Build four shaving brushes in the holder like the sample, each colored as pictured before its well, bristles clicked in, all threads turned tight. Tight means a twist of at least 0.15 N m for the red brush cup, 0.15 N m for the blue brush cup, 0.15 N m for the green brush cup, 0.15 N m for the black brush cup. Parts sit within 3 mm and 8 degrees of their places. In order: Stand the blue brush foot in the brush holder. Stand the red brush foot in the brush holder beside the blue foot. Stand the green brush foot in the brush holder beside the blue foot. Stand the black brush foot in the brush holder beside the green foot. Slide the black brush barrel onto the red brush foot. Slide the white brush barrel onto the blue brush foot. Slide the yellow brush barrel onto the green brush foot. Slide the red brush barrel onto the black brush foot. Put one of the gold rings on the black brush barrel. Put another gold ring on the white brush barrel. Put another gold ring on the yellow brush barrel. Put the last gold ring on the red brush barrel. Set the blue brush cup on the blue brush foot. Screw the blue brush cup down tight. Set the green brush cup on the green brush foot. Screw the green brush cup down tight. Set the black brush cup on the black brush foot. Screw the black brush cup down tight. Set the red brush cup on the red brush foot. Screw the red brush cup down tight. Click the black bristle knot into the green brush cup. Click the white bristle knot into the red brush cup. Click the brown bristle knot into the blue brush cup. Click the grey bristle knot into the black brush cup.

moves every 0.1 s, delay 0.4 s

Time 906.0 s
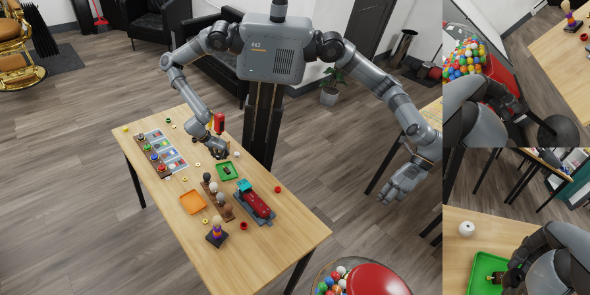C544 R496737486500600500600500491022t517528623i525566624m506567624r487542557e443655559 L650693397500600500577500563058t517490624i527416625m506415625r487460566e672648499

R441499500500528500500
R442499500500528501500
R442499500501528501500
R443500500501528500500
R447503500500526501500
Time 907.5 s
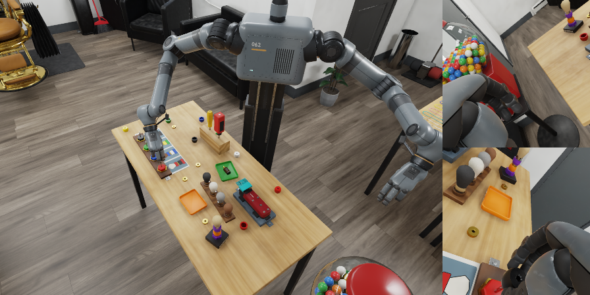C544 R429739486501600500531500405022t517528623i525566624m506567624r486543556e445644578 L650693397500600500577500563058t517490624i527416625m506415625r487460566e671648499

R499504497
R499504498
R500505499
R500505500
R500505500
R500505500
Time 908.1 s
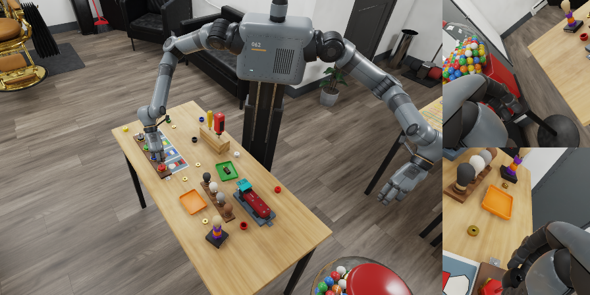C544 R429740485500600500532500405022t517528623i525566624m506567624r486543556e445645577 L650693397500600500577500563058t517490624i527416625m506415625r487460566e671648499

R500505500
R500505500
R500505500
R500505500
R500505500t503515496
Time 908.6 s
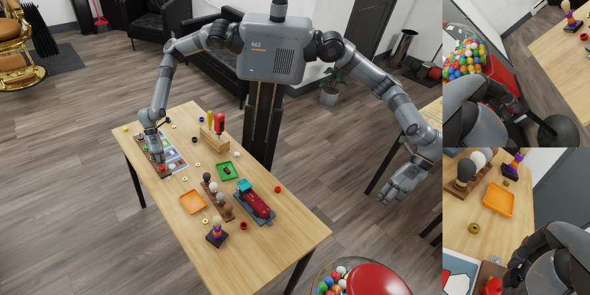C544 R429743484500600500532500405022t517528623i525566624m506567624r486543556e446647576 L650693397500600500577500563058t517490624i527416625m506415625r487460566e671648499

R500505500
R500505500
R500505500
R500505500
R500505500
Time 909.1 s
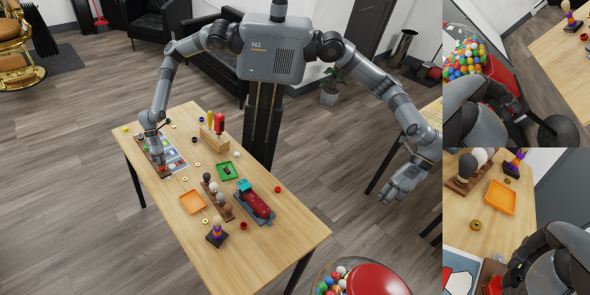C544 R429746484500600500532500405022t517528623i525566624m506567624r486543556e446649575 L650693397500600500577500563058t517490624i527416625m506415625r487460566e671648499

R500505500
R500505500t501514496m500493498
R500505500
R500505500
R500505500
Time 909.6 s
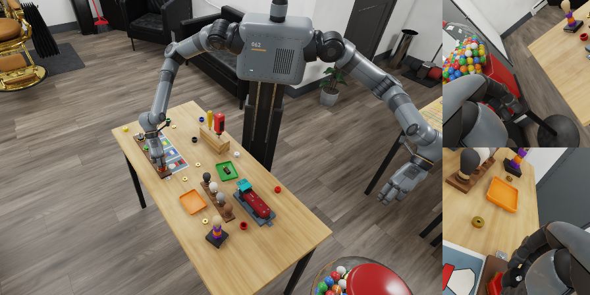C544 R429749484500600500532500405022t518527623i525566624m506567624r486543556e447651574 L650693397500600500577500563058t517490624i527416625m506415625r487460566e671648499

R500505500
R500506501
R500500500
hold
hold
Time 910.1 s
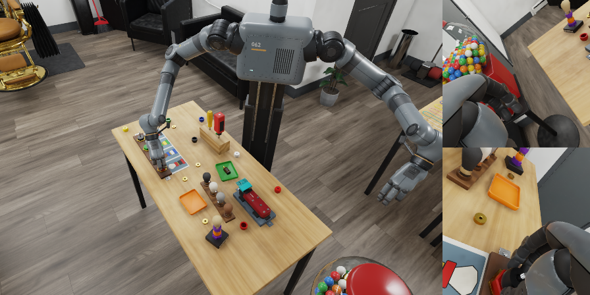C544 R429752484500600500532500405022t518527623i525566624m506567624r486543556e448652573 L650693397500600500577500563058t517490624i527416625m506415625r487460566e671648499

hold
hold
Rt500515496
Rt500512497i500495499m500495498
Rt500505499i500498499m500498499
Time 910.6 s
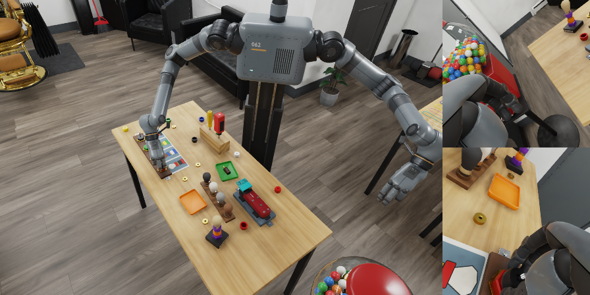C544 R429752484500600500532500405022t518527623i525566624m506566624r486543556e448652573 L650693397500600500577500563058t517490624i527416625m506415625r487460566e671648499

Rt501500500i500501500m500501500
Rt501499500i500501500m500501500
R499499501t500498500i500502500m500502500
R500488501t500498500i500502500m500502500
R501473499500499500500t500495500i500505500m500505500r500500501
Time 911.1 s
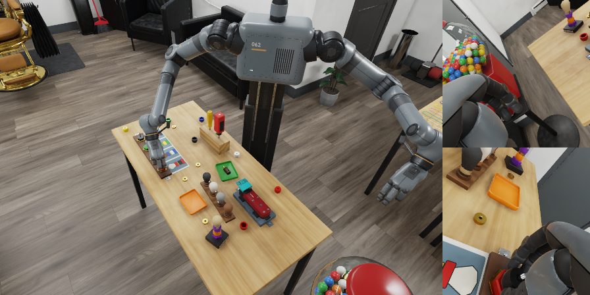C544 R429752484500600500532500405023t517527623i525566624m506567624r486543556e448652573 L650693397500600500577500563058t517490624i527416625m506415625r487460566e671648499

R509461497500490500500t500490500i501511500m500510500r500499505
R519455494500480499500t500489500i501511500m500510500
R534462489500473499500t499492500i501508500m500507500r500499505
R546474485500470500500r500499505
R553484482500469500500r500499505
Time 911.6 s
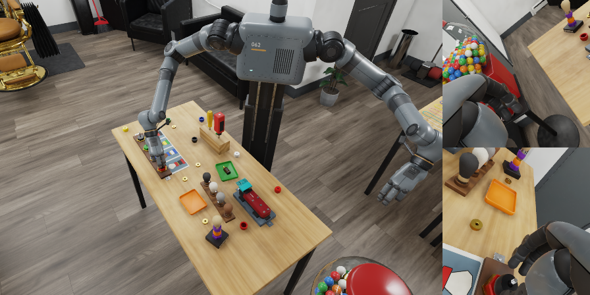C544 R429746484500600500533500406030t517524623i526569624m506571624r486543556e446649575 L650693397500600500577500563058t517490624i527416625m506415625r487460566e671648499

R555492483501470499500
R556496484500470499500
R557498486500470499500
R558499492500471499500
R558499499500470499500
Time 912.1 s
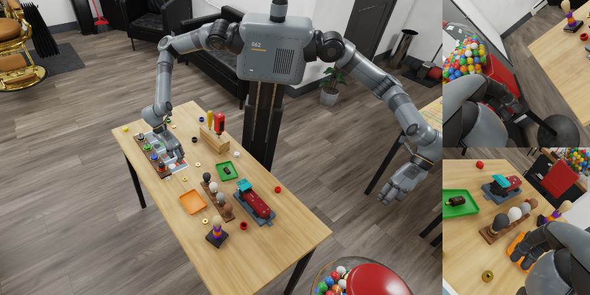C544 R451729477499600500576500435051t517513623i527580624m506581624r487541565e441642572 L650693397500600500577500563058t517490624i527416625m506415625r487460566e671648499

R556500510500470499500r500500501
R554499519500470500500
R549499530500471500500
R545500538500471499500
R541503542500470499500
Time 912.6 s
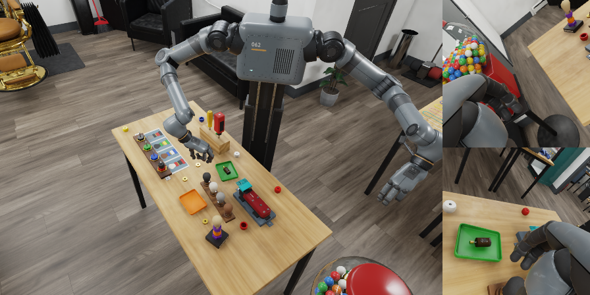C544 R482728473500600500599500487051t517513623i527580624m506581624r487541566e439650556 L650693397500600500577500563058t517490624i527416625m506415625r487460566e672648499

R538506542500470499500
R537512542500471499500
R535519540500471500500
R530529534500471500500
R523538526500472500500
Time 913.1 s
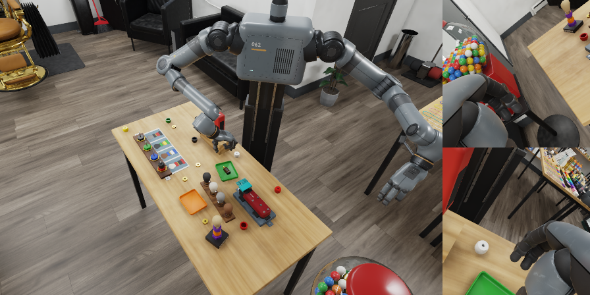C544 R505728489500600500593500537051t517513623i527581624m506581624r487541567e441655550 L650693397500600500577500563058t517490624i527416625m506415625r487460566e671648499

R515539517500476500500
R506533508500482500500
R502520502500490499500
R500507501
R500500500500500500500
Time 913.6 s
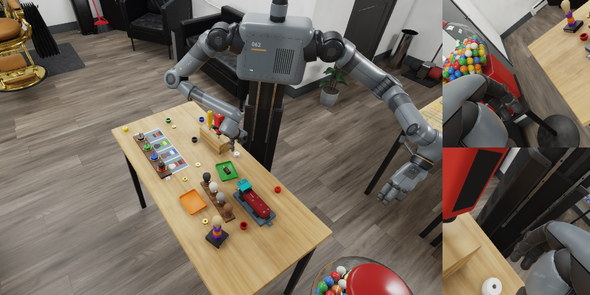C544 R523744510500600499555501583051t517513623i527581624m506581624r487541567e449666543 L650693397500600500577500563058t517490624i527416625m506415625r487460566e672648499

hold
R500500500t500503500i500498500m500498500
R499504500t500502500i500499500m500499500
R499508500t501507500i500497500m500497500r500500499
R499513501t500503500i500497500m500497500
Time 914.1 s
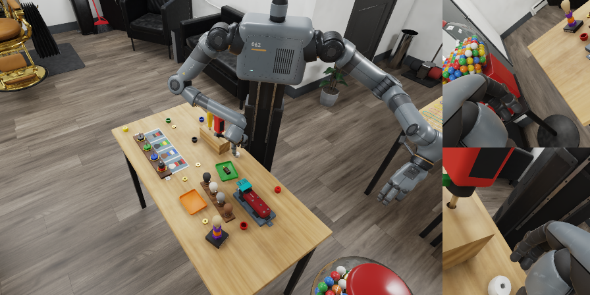C544 R524751511500600500544500590051t517513623i527581624m506581624r487541567e453670538 L650693397500600500577500563058t517490624i527416625m506415625r487460566e671648499

R499516501t500505500
R499515501t499500500i500499500
R500511500t500503500i500498500m500498500
R500506500t500499500i500499500m500499500r500500501
hold
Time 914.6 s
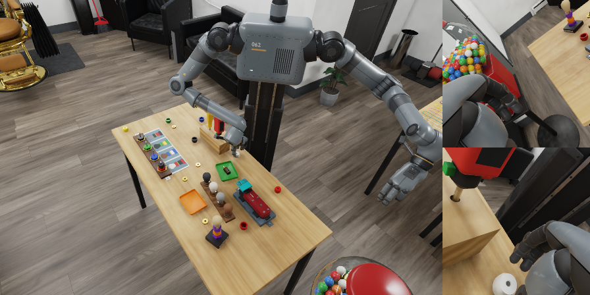C544 R524755511500600500544500590043t517518624i526577624m506577624r487541566e454671538 L650693397500600500577500563058t517490624i527416625m506415625r487460566e671648499

hold
hold
R500499500501499500500t500505500i500496500m500495500
R500499500501498500500
Ri500496500
Rt500504500i500496500m500495500
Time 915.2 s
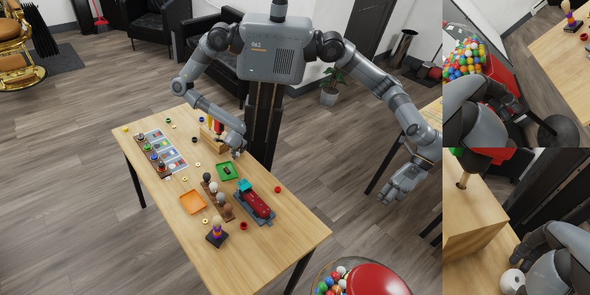C544 R524759511500600500544500590041t517518624i526576624m506576624r487541567e456672538 L650693397500600500577500563058t517490624i527416625m506415625r487460566e671648499

R500500500500501500500t500504500i500496500
Rt500504500i500496500m500495500
Rt500504500i500496500m500495500
Rt500499500i500496500m500501500
R500500500500501500500t500503499i500499500m500499499
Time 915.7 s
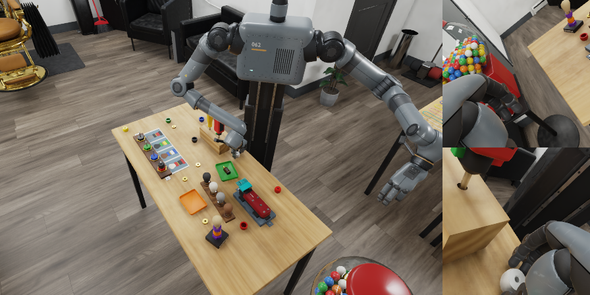C544 R524759511500600501543500590030t517523624i526570624m506569624r487541567e456672537 L650693397500600500577500563058t517490624i527416625m506415625r487460566e671648499

Rt501509497i500498499m500496498r500500498
Rt501516497i500496499m500493498r500500497
R499498500t501511498m500495499
R498486499500505500500r500500497
R496472497500511500500m500494498r500500497
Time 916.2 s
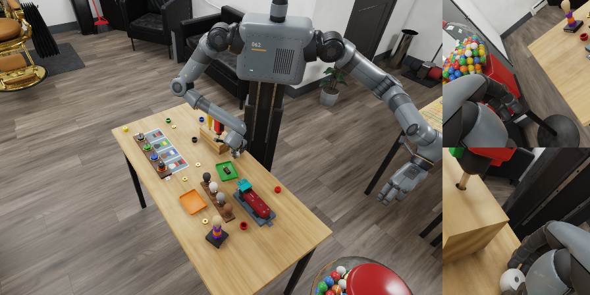C544 R524759511500600501544500590026t517525624i525567625m506567624r487541567e456672537 L650693397500600500577500563058t517490624i527416625m506415625r487460566e671648499

R485462489500520500500r500500497
R473460481500527500500i500494499r500500497e474473524
R461467473500531500500t501512497i499493498m500493498r500500497e475470524
R454478468501532500500t501513496m500492497
R451487464501532500500t501514496i499492498r500501497
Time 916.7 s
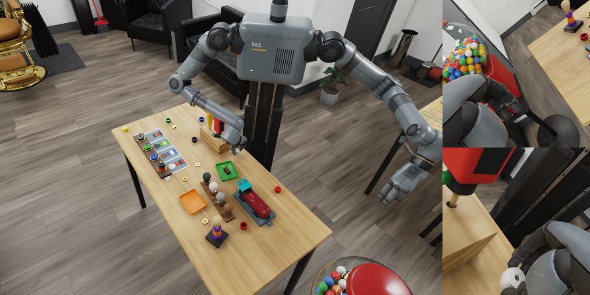C544 R523753510500600500551500586024t517527623i525568625m506567625r487541563e453669540 L650693397500600500577500563058t517490624i527416625m506415625r487460566e671648499

R449493463500532501500
R448496467500532501500i499493498
R445498472500532500500r500501499
R443499481500532500500
R440499491500532501500
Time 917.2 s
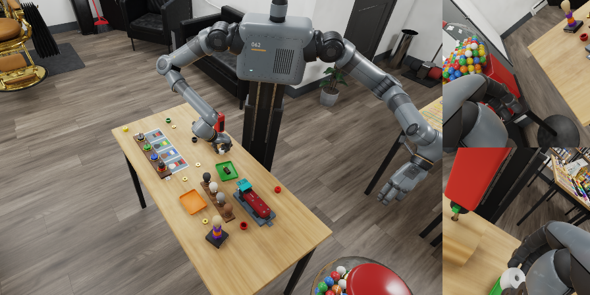C544 R500738494500600501591499540023t517527623i525567624m506566624r487541558e440654550 L650693397500600500577500563058t517490624i527416625m506415625r487460566e672648499

R439499500500531501500
R439499507500531501500
R441499514500532501500
R441499518500532501500
R442499521500531501500
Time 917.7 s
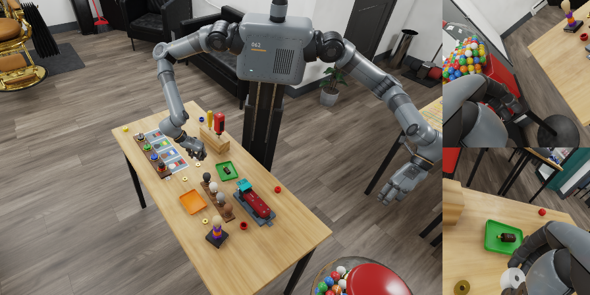C544 R469736483501600501598500481023t517527623i525567624m506566624r486542556e437644558 L650693397500600500577500563058t517490624i527416625m506415625r487460566e672648499

R445499524500531501500
R446501525500531501500
R449503525500529501500
R461507520500523501500
R474510513500517501500
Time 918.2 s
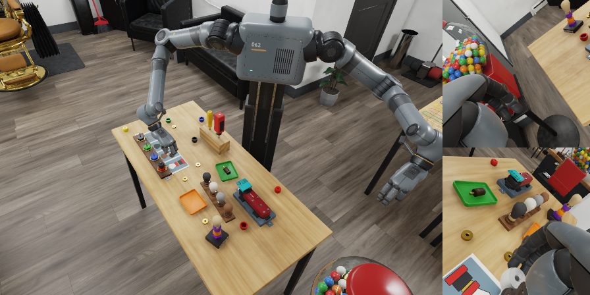C544 R437736492500600501570500429023t517527623i525567624m506566624r486542556e438634572 L650693397500600500577500563058t517490624i527416625m506415625r487460566e672648499

R488507505500509500500
R497503502500503500500
hold
hold
hold
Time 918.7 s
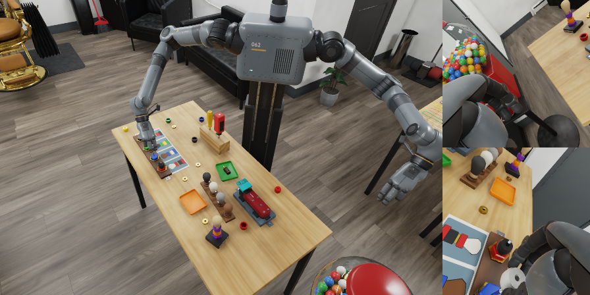C544 R416739503500600500533500406023t517527623i525567624m506566624r486542556e443634581 L650693397500600500577500563058t517490624i527416625m506415625r487460566e672648499

hold
R500501500
R500502499
R500503500500500501500
R500504500
R500505501
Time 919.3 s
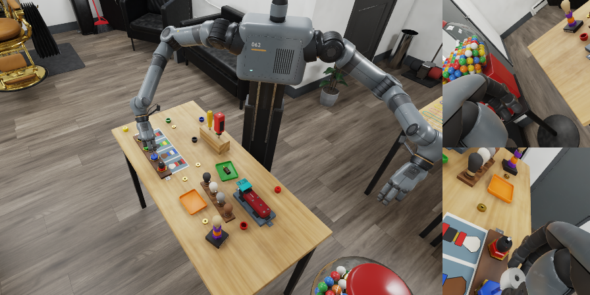C544 R416739503500600500533500405023t517527623i525567624m506566624r486542556e443634581 L650693397500600500577500563058t517490624i527416625m506415625r487460566e672648499

R500505500
R500505500
R500505500
R500505500e499502497
R500505500e499502497
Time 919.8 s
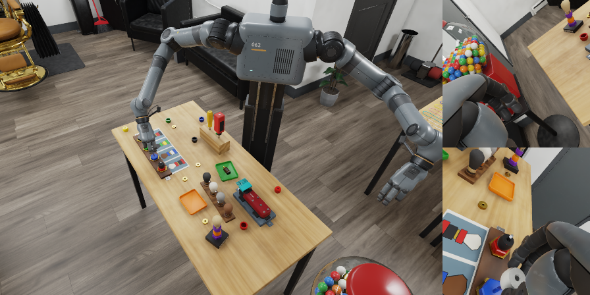C544 R416741503499600500533500405023t517527623i525567624m506566624r486542556e443636581 L650693397500600500577500563058t517490624i527416625m506415625r487460566e672648499

R499505500e500505497
R500505501e501504499
R500505500e501503499
R500505500
R500505500
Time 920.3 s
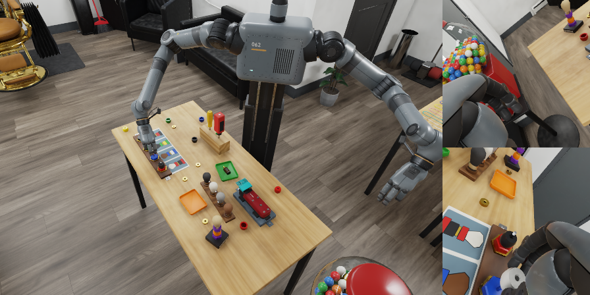C544 R416744503500600500533500405023t517527623i525567624m506566624r486542556e443637580 L650693397500600500577500563058t517490624i527416625m506415625r487460566e672648499

R500505500
R500505500
R500505500
R500505500
R500505500
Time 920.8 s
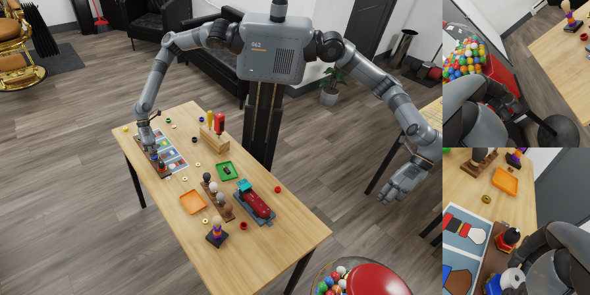C544 R416747503500600500533500405023t517527623i525567624m506566624r486542556e444640579 L650693397500600500577500563058t517490624i527416625m506415625r487460566e671648499

R500506500
R500505500
R500505500
R500505500
R500505500
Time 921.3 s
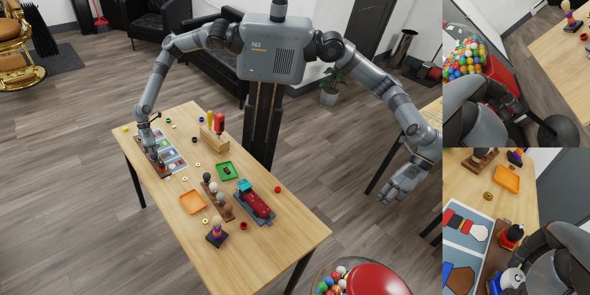C544 R416749503500600500533500405023t517527623i525567624m506566624r486542556e444642578 L650693397500600500577500563058t517490624i527416625m506415625r487460566e671648499

R500507500
R499500500
hold
hold
hold
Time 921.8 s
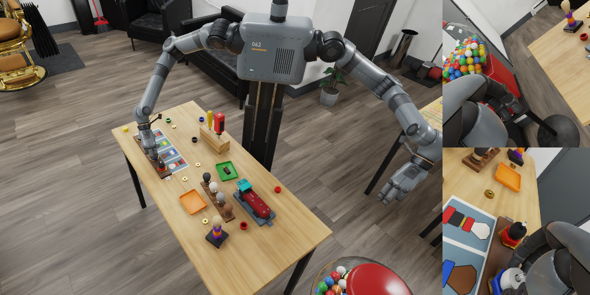C544 R416752503499600500533500405023t517526623i525566624m506565624r486542556e445644577 L650693397500600500577500563058t517490624i527416625m506415625r487460566e671648499

hold
hold
R500500500t502510498i500496499m500496499
R500500500500499499500t500502500i500499500m500499500
Rt500499500i500501500m500501500
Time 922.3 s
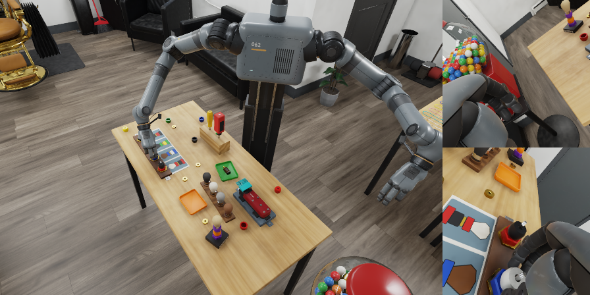C544 R416752503500600500533500405023t517526623i525567624m506565624r486542556e445644577 L650693397500600500577500563058t517490624i527416625m506415625r487460566e671648499

R500498500t500499500i500501500m500502500
R500485500t500498500i500502500m500502500
R498471503500503500500t500498500i500503500m500502500
R486468517500512500500t500493500i501507500m500508500r500499502
R474474532500521500500t500489500i501512500m500513500r500499505
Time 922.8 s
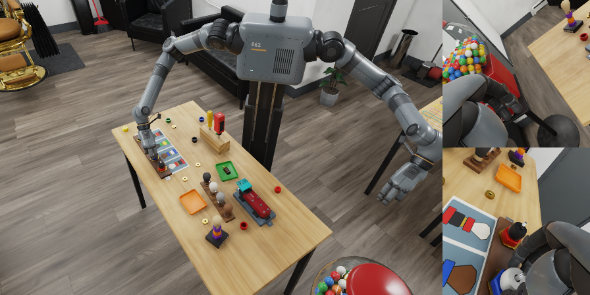C544 R416751503500600500534500406025t517525624i525567624m506566624r486542556e445645577 L650693397500600500577500563058t517490624i527416625m506415625r487460566e671648499

R465485542500525500500i501509500r500500506e508479521
R460495546500527500500r500499506
R457500547500527500500i500502500r500499505
R457501548500527500500r500499504
R459500548500527500500e506499507
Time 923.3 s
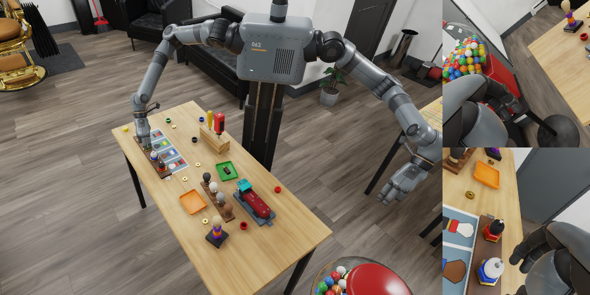C544 R408738512500600500512500401045t517516624i526578624m506577624r487541560e445633585 L650693397500600500577500563058t517490624i527416625m506415625r487460566e671648499

R459500548500527500500e503498503
R458501548500527501500e501502500
R459505546500526501500e498506495
R461513545501526501500e495514489
R465522539501525500500e494524482
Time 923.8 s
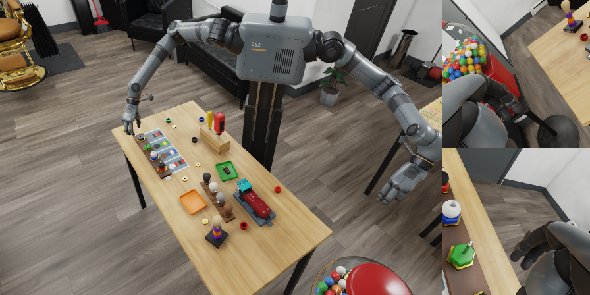C544 R388738535501600500467500405052t516513624i527581624m506581624r487541566e450631592 L650693397500600500577500563058t517490624i527416625m506415625r487460566e671648499

R476528527501521500500e494525479
R488528513501516501500
R496518504501509501500
hold
hold
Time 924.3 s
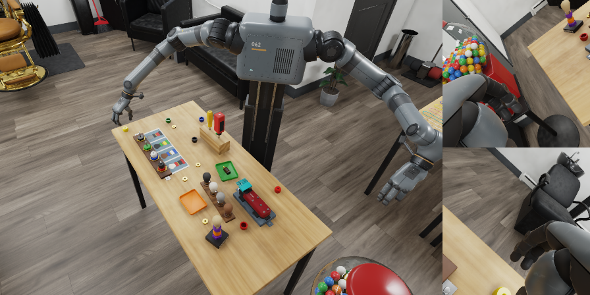C544 R365745561501600499424501435052t516512624i527581624m506581624r487541566e449638588 L650693397500600500577500563058t517490624i527416625m506415625r487460566e671648499

hold
R499505499t500503500i500497500m500498500
R498510498500500501500i500499500m500499500
R498514497t501508500i500497500m500497500r500500499
R499517498t500503500i500497500m500496500r500499500
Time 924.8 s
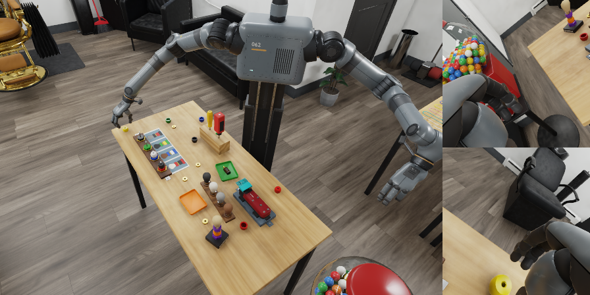C544 R364751562501600500417501444052t517512624i527581624m506581624r487541566e448643582 L650693397500600500577500563058t517490624i527416625m506415625r487460566e671648499

R500515499t500505500m500497500
R501511500t500499500r500500501
R500506501t500504500i500498500m500499500r500501500
Rt500498500i500499500
hold
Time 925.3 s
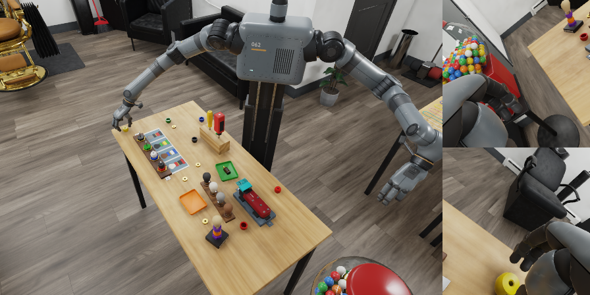C544 R363757562500600500417500444043t517518624i526578624m506578624r487540566e449650577 L650693397500600500577500563058t517490624i527416625m506415625r487460566e671648499

Rt500498500
Rt500503500i500498500m500498500
R501500499500499500500t500505500i500496500m500496500r500499500
R501499499500498500500t500505500i500496500m500496500
Rt500504500i500496500m500496500
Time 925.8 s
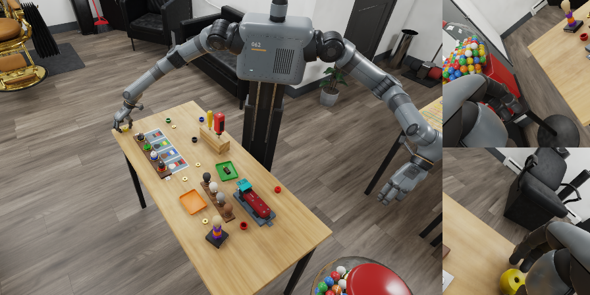C544 R363760562500600500417500444041t517518624i526576624m506576624r487541566e449654574 L650693397500600500577500563058t517490624i527416625m506415625r487460566e671648499

R500500500500500500500t500504500i500496500m500496500
R500500500500501500500t500504500i500496500m500496500
Rt500504500i500496500m500496500
Rt500504500i500496500m500496500
R500500500t500499500i500496500m500501500
Rt500501500i500501500m500499500
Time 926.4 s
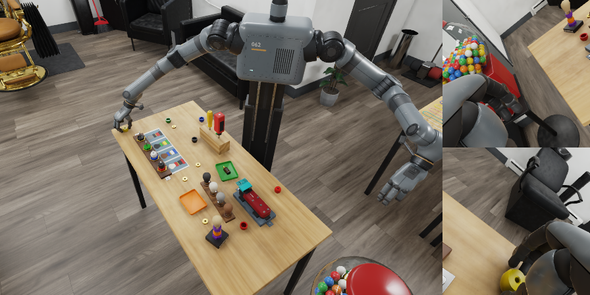C544 R363760561500600500418500443030t517524624i526570624m506570624r487540566e449654574 L650693397500600500577500563058t517490624i527416625m506415625r487460566e671648499

R500500500500501500500t500507498i500499499m500497499
Rt501514497i500496499m500494498r500500497
R500498500500500500500t501512497
R500487500500496500500i500495499r500500497
R502473499500492500500t501511497i500494499m500494498r500500497
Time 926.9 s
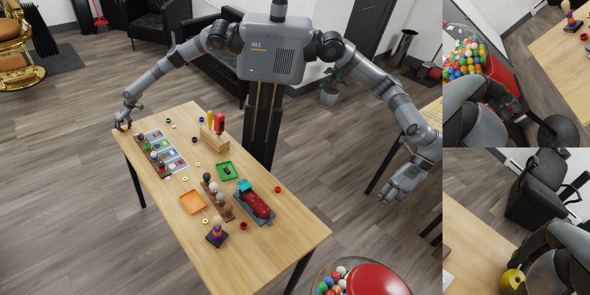C544 R363760561500600500417500444026t517525624i525566625m506568625r487540566e449654574 L650693397500600500577500563058t517490624i527416625m506415625r487460566e671648499

R507461493500486500500m500493498r500500497e500465531
R515455486500480500500t501512497r500500497e503461532
R525462476500476499500t501514496i499493498m500492497r500500497e505467526
R533473467500475499500t501515496e505475519
R537486461499475499500r500501498e505484512
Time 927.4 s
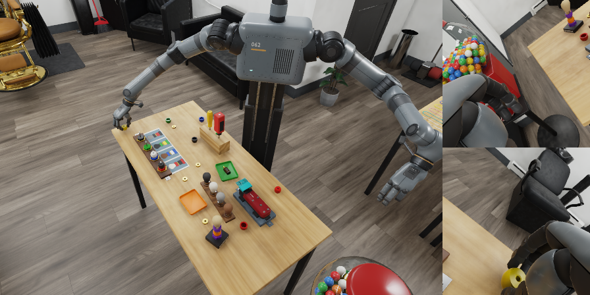C544 R363754561500600500420500440023t517528623i525566624m506568624r487540563e449649580 L649693397500600500577500563058t517490624i527416625m506415625r487460566e671648499

R540494458499475499500
R541497457500475499500
R541498458500476500500r500501499
R539499461499476500500
R537501463499477499500e494501493
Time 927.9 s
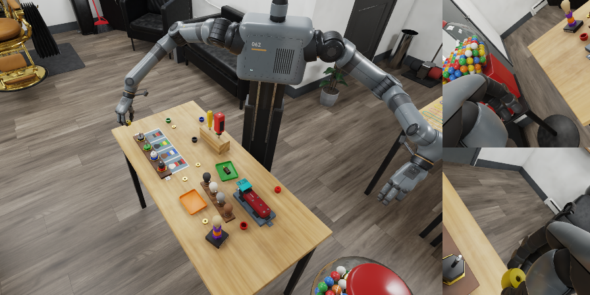C544 R375737550499600501448500415022t517528623i525566624m506567624r487540559e451632592 L650693397500600500577500563058t517490624i527416625m506415625r487460566e671648499

R528506470500482499500r500501499e492503490
R518510480500487499500
R509508490
R502502498500498500500
hold
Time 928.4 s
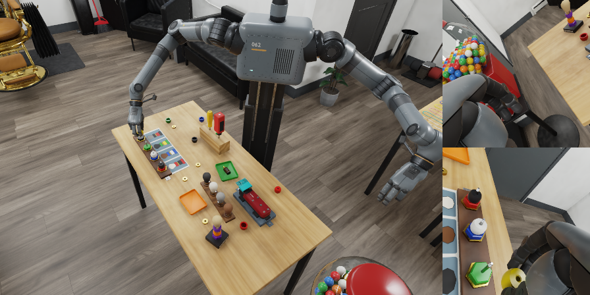C544 R399736526499600500495500400022t517528623i525566624m506567624r487542557e450630592 L650693397500600500577500563058t517490624i527416625m506415625r487460566e672648499

hold
R500500500
R500502500
R500504501499500499500
R500505502
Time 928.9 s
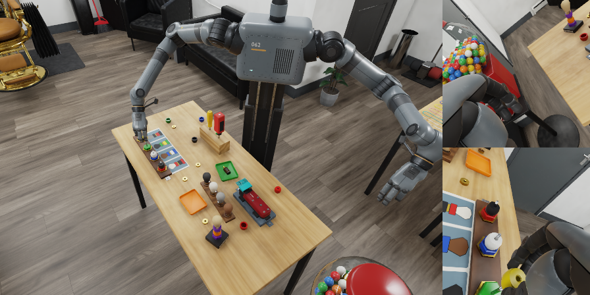C544 R403739521500600500507501400022t517528623i525566624m506567624r486542556e449633589 L649693397500600500577500563058t517490624i527416625m506415625r487460566e671648499

R500505502
R500505501
R500505500
R500505500
R500505500
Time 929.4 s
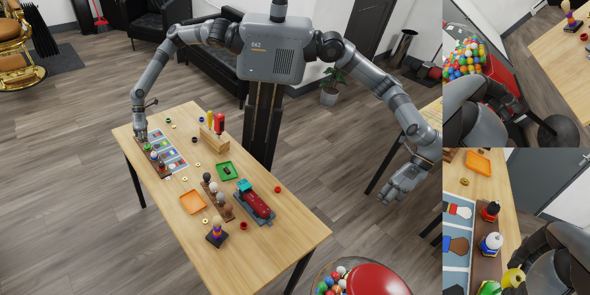C544 R404740521501600499507499400022t517528623i525566624m506567624r486542556e449635589 L650693397500600500577500563058t517490624i527416625m506415625r487460566e671648499

R500505500
R500505500
R500505500
R500505500
R500505500
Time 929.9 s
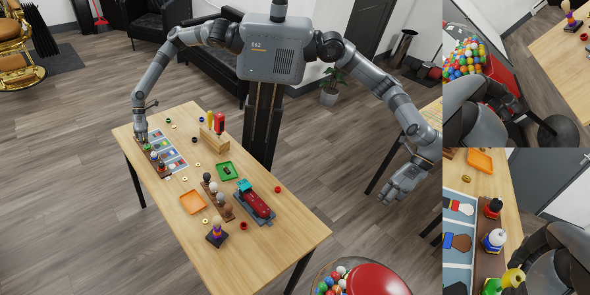C544 R404743521501600500507500400022t517528623i525566624m506567624r486542556e450637589 L650693397500600500577500563058t517490624i527416625m506415625r487460566e671648499

R500505500
R500505500
R500505500
R500505500
R500505500
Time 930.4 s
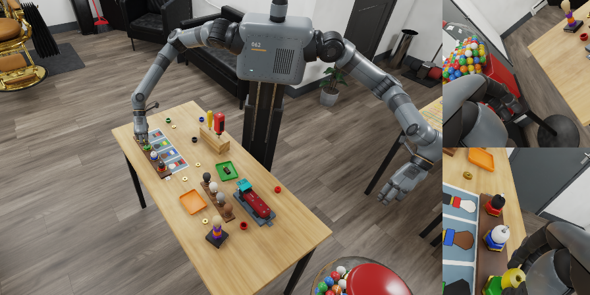C544 R404746521501600500507500400022t517528623i525566624m506567624r486542556e450640588 L650693397500600500577500563058t517490624i527416625m506415625r487460566e672648499

R500505500
R500505500
R500505501
R500505500
R500505499
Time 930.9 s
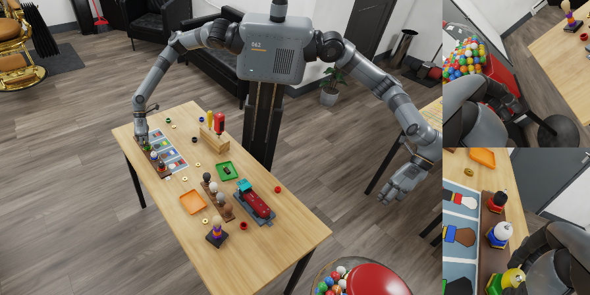C544 R404749521501600499507499400022t517528623i525566624m506567624r486542556e451642586 L650693397500600500577500563058t517490624i527416625m506415625r487460566e672648499

R500505500
R500506500
R500500500
hold
hold
